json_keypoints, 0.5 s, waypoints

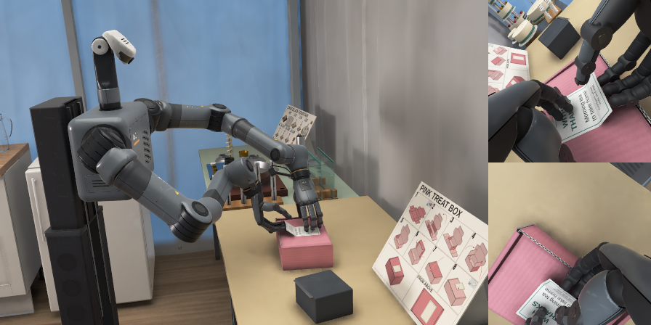R 544 73 895, 91 6 -42, -42 -3 -91, 22, tips 17 28 124, 25 67 125, 6 67 123, -14 65 121. L 611 121 876, 6 10 -99, -26 96 8, 79, tips 16 1 124, 28 -95 124, 6 -94 124, -17 -94 121. Base. Camera 553 -1528 1562, -8 96 -28, 100 6 -6
{"right": {"points": [435.3, 66.0, 944.9, 552.7, 73.3, 913.6, 535.4, 72.2, 875.8], "thumb": [16.8, 28.5, 123.5], "index": [25.3, 66.5, 125.1], "middle": [5.6, 66.6, 122.5], "ring": [-14.2, 65.2, 120.8]}, "left": {"points": [603.7, 109.8, 995.0, 598.2, 168.7, 879.5, 623.5, 73.7, 871.9], "thumb": [16.3, 1.0, 123.8], "index": [28.0, -94.6, 123.8], "middle": [5.6, -93.6, 124.2], "ring": [-16.8, -93.9, 121.4]}, "base": [0.0, 0.0, 0.000]}

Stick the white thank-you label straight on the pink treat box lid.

{"right": {"points": [426.2, 64.7, 947.0, 543.1, 72.1, 914.4, 526.6, 71.0, 878.8], "thumb": [16.9, 29.0, 123.5], "index": [24.8, 62.7, 124.2], "middle": [5.6, 66.3, 123.8], "ring": [-13.7, 65.2, 120.5]}, "left": {"points": [604.3, 108.6, 983.0, 596.7, 172.1, 869.7, 622.9, 75.6, 858.5], "thumb": [16.5, 1.7, 123.6], "index": [28.0, -96.2, 124.9], "middle": [5.6, -94.1, 124.7], "ring": [-17.3, -94.0, 121.4]}, "base": [0.1, 0.0, 0.000]}
